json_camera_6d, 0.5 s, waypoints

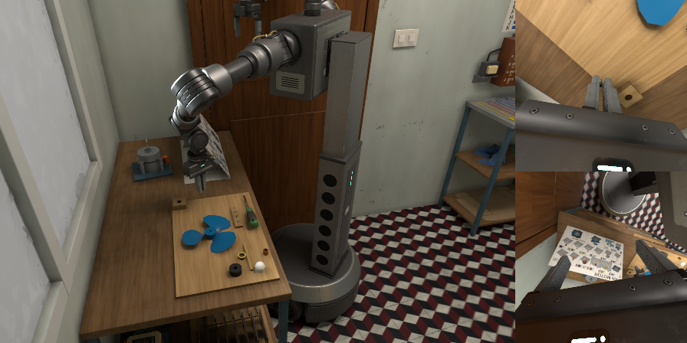R -40 -558 1520, 3 86 52, 70 35 -62, 110. L -210 61 1385, 2 85 52, -70 38 -60, 8. Base. Camera 842, -2 -86 -52
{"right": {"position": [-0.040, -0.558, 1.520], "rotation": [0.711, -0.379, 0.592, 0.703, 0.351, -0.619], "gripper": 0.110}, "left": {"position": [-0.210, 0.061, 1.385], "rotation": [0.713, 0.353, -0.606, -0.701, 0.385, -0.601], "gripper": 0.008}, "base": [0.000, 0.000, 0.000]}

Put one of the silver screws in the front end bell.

{"right": {"position": [-0.039, -0.558, 1.520], "rotation": [0.711, -0.379, 0.592, 0.703, 0.351, -0.619], "gripper": 0.110}, "left": {"position": [-0.342, -0.072, 1.439], "rotation": [0.837, 0.267, -0.477, -0.547, 0.444, -0.710], "gripper": 0.000}, "base": [0.000, 0.000, 0.000]}
